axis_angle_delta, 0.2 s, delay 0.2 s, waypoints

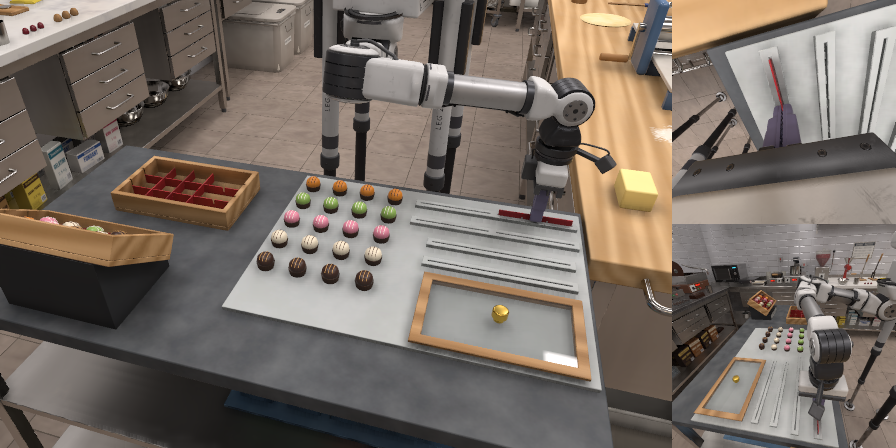R 504 422 31, 0 -1 -100, 100 9 0, 1. Base. Camera 1403 371 603, -75 -30 -59, -37 93 0

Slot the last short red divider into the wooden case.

position: 0.0 0.0 1.5; rotation: -0.16 -0.98 -0.09 0.3; gripper: 0.0
base: 0.0 0.0 0.0
